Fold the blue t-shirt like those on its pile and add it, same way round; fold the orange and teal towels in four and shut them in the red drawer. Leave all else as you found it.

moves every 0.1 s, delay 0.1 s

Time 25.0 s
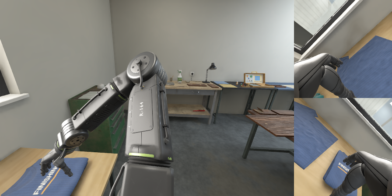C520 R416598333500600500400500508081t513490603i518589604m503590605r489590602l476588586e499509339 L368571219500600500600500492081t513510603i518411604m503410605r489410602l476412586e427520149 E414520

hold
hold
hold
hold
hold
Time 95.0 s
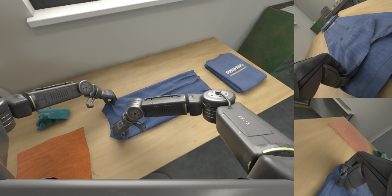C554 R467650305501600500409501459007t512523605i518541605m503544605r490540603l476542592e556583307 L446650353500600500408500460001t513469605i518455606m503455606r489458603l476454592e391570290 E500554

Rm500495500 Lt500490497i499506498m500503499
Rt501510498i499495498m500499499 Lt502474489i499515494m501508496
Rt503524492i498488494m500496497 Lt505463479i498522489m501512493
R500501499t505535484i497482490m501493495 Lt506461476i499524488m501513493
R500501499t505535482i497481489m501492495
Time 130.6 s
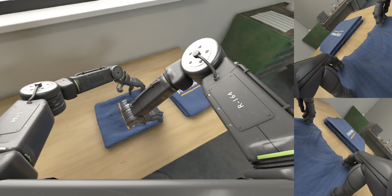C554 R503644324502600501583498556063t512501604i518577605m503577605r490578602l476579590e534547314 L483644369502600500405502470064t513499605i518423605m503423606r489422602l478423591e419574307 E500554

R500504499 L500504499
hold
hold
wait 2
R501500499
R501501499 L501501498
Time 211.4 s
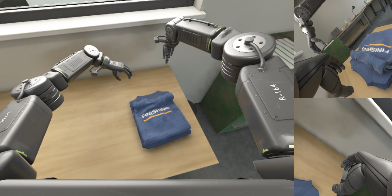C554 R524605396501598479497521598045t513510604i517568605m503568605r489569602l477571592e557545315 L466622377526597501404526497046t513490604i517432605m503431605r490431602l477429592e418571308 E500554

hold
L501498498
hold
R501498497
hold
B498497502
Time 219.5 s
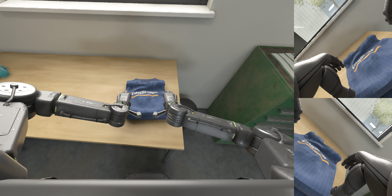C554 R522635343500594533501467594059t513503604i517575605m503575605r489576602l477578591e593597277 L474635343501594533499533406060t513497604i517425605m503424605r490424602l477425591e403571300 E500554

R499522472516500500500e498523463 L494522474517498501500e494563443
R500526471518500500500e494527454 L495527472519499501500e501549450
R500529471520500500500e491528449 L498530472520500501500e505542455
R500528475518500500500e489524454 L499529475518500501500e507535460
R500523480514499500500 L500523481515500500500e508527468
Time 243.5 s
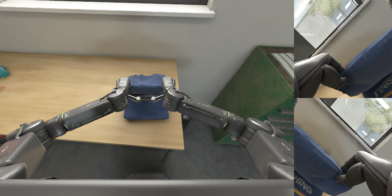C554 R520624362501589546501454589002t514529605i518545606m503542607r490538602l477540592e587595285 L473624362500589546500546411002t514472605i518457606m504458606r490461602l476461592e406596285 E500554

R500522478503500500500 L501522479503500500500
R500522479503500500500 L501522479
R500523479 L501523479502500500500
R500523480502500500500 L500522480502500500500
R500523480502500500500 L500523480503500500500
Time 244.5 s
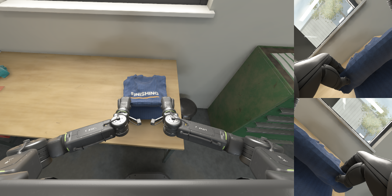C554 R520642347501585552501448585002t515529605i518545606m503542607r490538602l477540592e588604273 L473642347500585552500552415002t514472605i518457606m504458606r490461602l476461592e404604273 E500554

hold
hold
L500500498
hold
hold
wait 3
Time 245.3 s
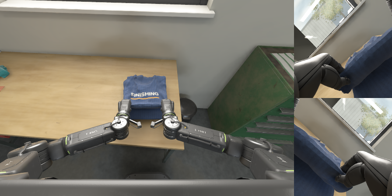C554 R520644346501585553501447585002t515529605i518545606m503542607r490538602l477540592e588604272 L473644346500585553500553415002t514472605i518457606m504458606r490461602l476461592e405605271 E500554

R501502497 L500502498
R501504496 L500504496
R501508493501500500500 L499508492501500500500
R500511491 L499511490e499502496
R500514489502500500500 L499513489502501500500
R500515488502500500500 L499514489
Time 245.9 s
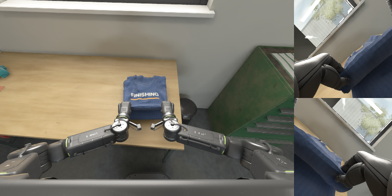C554 R520647344501585553501447585002t515529605i518545606m503542607r490538602l477540592e588605271 L473647344500585553500553415002t514472605i518457606m504458606r490461602l476461592e405606270 E500554

R501515489502500500500 L500515489502500500500
R501514490502500500500 L500515490
R501513491 L500513491502500500500
R500510493502500500500 L500511494
R500507496
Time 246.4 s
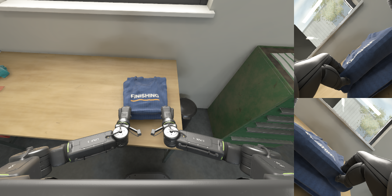C554 R521653340500583555501445583002t515529605i518545606m503542607r490538602l477540592e587607268 L472653341501583555499555417002t514472605i518457606m504458606r490461602l476461592e405607267 E500554

L500503497
hold
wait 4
L500499500
hold
hold
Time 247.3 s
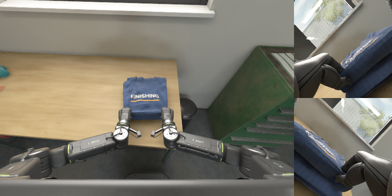C554 R521654340500583556500444583002t515529605i518545606m503542607r490538602l477540592e587608267 L472654340501583556499556417002t514472605i518457606m504457606r490461602l476461592e406608267 E500554

L500500500
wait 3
L500499499
Ri498477488 Li497523488r501504498
R500499498t502528487i499486494m501495496r500504500l498506502 Lt503471487i499513494m499504497r500497500l498494502
Rt499502498i500508500m500516501r498520503l497519503 L500499498501500500500t500497498i500491501m499485501r499479502l497480503
R500498497t498480500i500524500m500528500r498529501l500529500 L500498497t499519500i499477501m499474501r499470501l500471501
Rt498474500i499526499m500528499r499529499l502527498 Lt498526500i497474500m500473499r500476499l502476499
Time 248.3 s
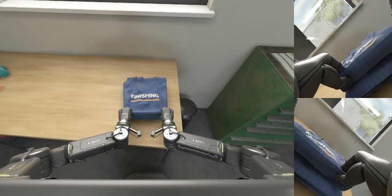C554 R521654340501583556500444583004t515530605i519547607m503547607r489545603l474547594e587608267 L472654340501583556499556417004t515471605i522455606m503453606r489454603l474453594e406608267 E500554

R500498498501500500500t498474499i499522497m500517497r502517498 L500498497501500500500t498525499i497478498m500482498r501488498l502484498
R500498498t499488499i499509498r502509498l502508498 Lt499511499r501493498l502491498
R500498498t500497500m500501499l501504499 L500498498t500502499i499495499m500498499
R500498497 L500498498501499500500i500499500
R500498497501500500500 L500498497
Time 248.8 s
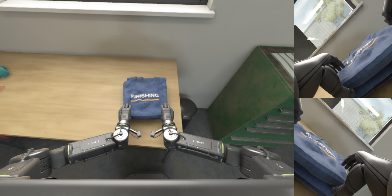C554 R521654339500582557500443582057t512504604i517574605m503573605r490573602l477574592e587608266 L472654340501582557499557418056t512496604i517427605m503427605r490428602l477426592e405608266 E500554

Rt500501500i500499501
R500498498 L501498497501500500500
R500498498501500500500
R500498498 L501498498501500500500
L500498498501500500500
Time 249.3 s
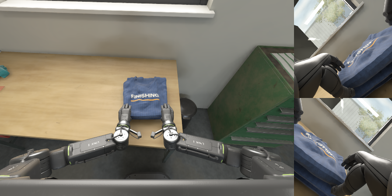C554 R520653339500582558500442582055t513505605i517573606m503573605r490574602l477575592e587608266 L473653339500582558500558418055t513495604i518427605m503427605r490427602l477425592e406608266 E500554

R500498497501500500500 L500498497
L500498497501500500500
hold
hold
hold
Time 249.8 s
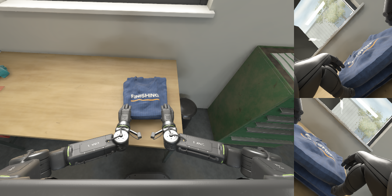C554 R520653338500581558500442581055t513506605i517573606m503573605r490574602l477575592e588608266 L473653339500581559500559419055t513495604i518427605m503427605r490427602l477425592e405608265 E500554

hold
R500499495 L500499495
R500498489 L500498489
R500495482499500501500 L500495482499500500500
R500492478497500501500e506502484 L500492478497500500500
R500486478494500500500e506503481 L500486478494501500500e492499486
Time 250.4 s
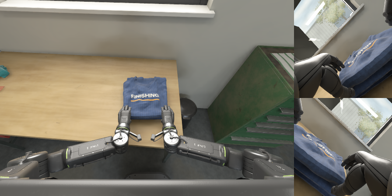C554 R520652335500582558501442582055t513506605i517573606m503573605r490574602l477575592e588608264 L473652335500581558500558419055t513495604i518427605m503427605r490427602l477425592e405608264 E500554

R500481480492500500500e505503480 L500482480491501500500e493500484
R501477485490500500500e504503483 L500477485489500500500e495502485
R501474489489500500500e503503487 L500474489489500500500e498502488
R501472492489500500500e500503490 L500471492489500500500e500503490
R500471494490500500500e497504492 L500471494490500500500e502504492
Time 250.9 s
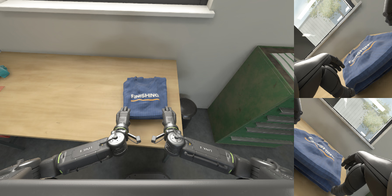C554 R521644328500588547501453588055t513505605i517573606m503573605r490574602l477575592e590609258 L473644329501588547500547412055t513495604i518427605m503427605r490427602l477425592e402608259 E500554

R500474496491500500500e495504494 L500475495492500500500e504504494
R500480497493500500500e495504496 L500480497494500500500e505504497
R500487498 L500487498e504503498
L500493499498500501500
L500497499
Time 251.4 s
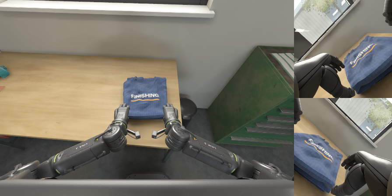C554 R521636327500593538501462593055t513505605i517573606m503573605r490574602l477575592e589611255 L473636327501592538500538408055t513495604i518427605m503427605r490427602l477425592e403610256 E500554

hold
hold
hold
B500502499
B501508496
B503516491
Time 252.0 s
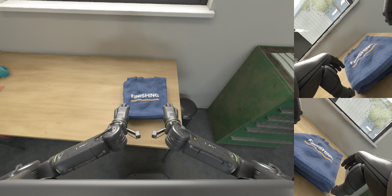C554 R520636327500593538501462593055t513505605i517573606m503573605r490574602l477575592e589611255 L472636327500593538499538407055t513495604i518427605m503427605r490427602l477425592e403610256 E500554

B505525485
L496500500500500499500 B506533481
L497500500 B507541477
B509547473
B510553469
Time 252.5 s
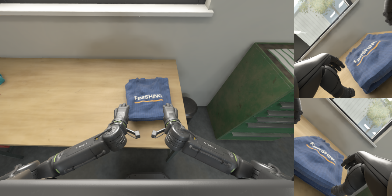C554 R520636327500593538501462593055t513505605i517573606m503573605r490574602l477575592e590611256 L472636327500593538499538407055t513495604i518427605m503427605r490427602l477425592e405610255 E500554

B511558466
B512563463
B513566462
B514568461
B514568460
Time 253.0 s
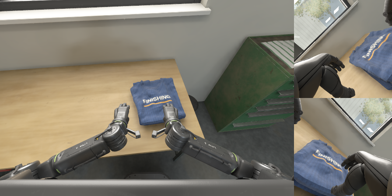C554 R521636327500593538501462593055t513505605i517573606m503573605r490574602l477575592e592611256 L473636327500593538499538407055t513495604i518427605m503427605r490427602l477425592e406610255 E500554

B514568460
B513567461
B513565463
B512561465
B511556467
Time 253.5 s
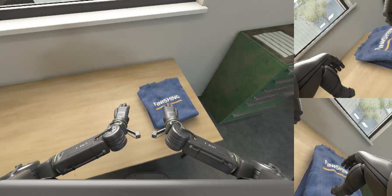C554 R521636327500593538501462593055t513505605i517573606m503573605r490574602l477575592e592611256 L473636327500593538499538407055t513495604i518427605m503427605r490427602l477425592e407610255 E500554

B509551470
B508545474
B507538478
B506530482
B504522487
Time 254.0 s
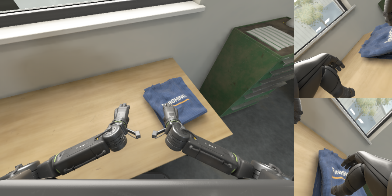C554 R521636327500593538501462593055t513505605i517573606m503573605r490574602l477575592e591611255 L473636327500593538500538407055t513495604i518427605m503427605r490427602l477425592e406610255 E500554

B502514492
hold
L502499498
hold
hold
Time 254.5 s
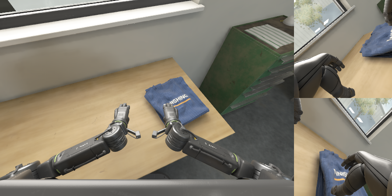C554 R521636326500593538501462593055t513505605i517573606m503573605r490574602l477575592e589611255 L473636327500593538499538407055t513495604i518427605m503427605r490427602l477425592e404610256 E500554

hold
hold
hold
hold
hold
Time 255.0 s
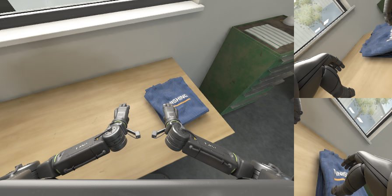C554 R521636327500593538501462593055t513505605i517573606m503573605r490574602l477575592e589611255 L473636327500593538499538407055t513495604i518427605m503427605r490427602l477425592e404610256 E500554

B499501500
B498505501
B496511503
B494517504
B492522506
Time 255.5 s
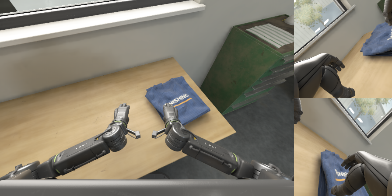C554 R520636326499593538501462593055t513505605i517573606m503573605r490574602l477575592e589611255 L472636327500593538499538407055t513495604i518427605m503427605r490427602l477425592e403610256 E500554

B489527507
B487532508
B486536509
B484541510
B482545511
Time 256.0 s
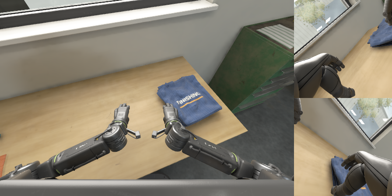C554 R520636326500593538501462593055t513505605i517573606m503573605r490574602l477575592e591611255 L472636327500593538499538407055t513495604i518427605m503427605r490427602l477425592e405610257 E500554

B480550512
B479553514
B477557515
B476560515
B475563516
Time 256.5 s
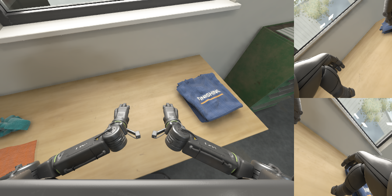C554 R520636326500593538501462593055t513505605i517573606m503573605r490574602l477575592e592611255 L472636327500593538499538407055t513495604i518427605m503427605r490427602l477425592e406610258 E500554

B474565516
B473566517
B473568517
B473569518
B472570518
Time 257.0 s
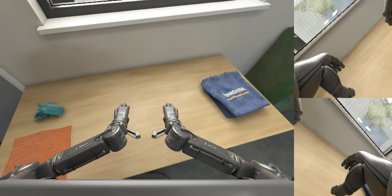C554 R521636326500593538501462593055t513505605i517573606m503573605r490574602l477575592e593611256 L472636327500593538499538407055t513495604i518427605m503427605r490427602l477425592e407610258 E500554

B471571518
B472571517
B472570517
B472568517
B473567517
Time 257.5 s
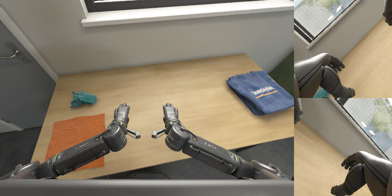C554 R521636326500593538501462593055t513505605i517573606m503573605r490574602l477575592e593611256 L473636327500593538499538407055t513495604i518427605m503427605r490427602l477425592e408610258 E500554

B474565517
B475564516
B476561516
B477558515
B478554514
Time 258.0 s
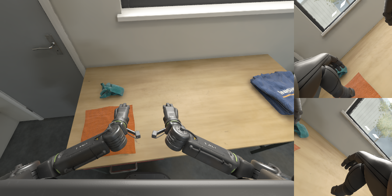C554 R521636327500593538501462593055t513505605i517573606m503573605r490574602l477575592e593611256 L473636327500593538499538407055t513495604i518427605m503427605r490427602l477425592e407610258 E500554

B480551512
B481547512
B483543511
B485538510
B487533508
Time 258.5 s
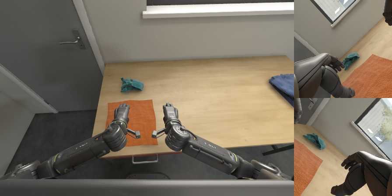C554 R521636327500593538501462593055t513505605i517573606m503573605r490574602l477575592e592611256 L473636327500593538499538407055t513495604i518427605m503427605r490427602l477425592e406610257 E500554

B489528507
B491524506
B493519505
B495513503
B497507501
